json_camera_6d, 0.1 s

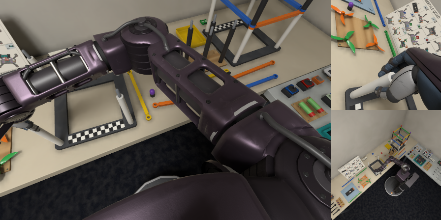R -367 46 445, 0 49 87, -93 -33 18, 16, tips 12 23 104, 20 51 106, 5 52 105, -9 36 47, -18 34 44. Base. Head -23 60. Camera 1326, 0 -49 -87
{"arm": {"position": [-0.367, 0.046, 0.445], "rotation": [-0.378, 0.808, -0.451, -0.926, -0.332, 0.182], "gripper": 0.016, "thumb": [0.012, 0.023, 0.104], "index": [0.020, 0.051, 0.106], "middle": [0.005, 0.052, 0.105], "ring": [-0.009, 0.036, 0.047], "little": [-0.018, 0.034, 0.044]}, "base": [0.000, 0.000, 0.000], "head": [-0.399, 1.055]}

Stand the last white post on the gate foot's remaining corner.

{"arm": {"position": [-0.367, 0.045, 0.444], "rotation": [-0.379, 0.808, -0.451, -0.926, -0.332, 0.182], "gripper": 0.029, "thumb": [0.012, 0.017, 0.104], "index": [0.020, 0.060, 0.105], "middle": [0.005, 0.060, 0.105], "ring": [-0.009, 0.036, 0.050], "little": [-0.018, 0.034, 0.044]}, "base": [0.000, 0.000, 0.000], "head": [-0.399, 1.055]}
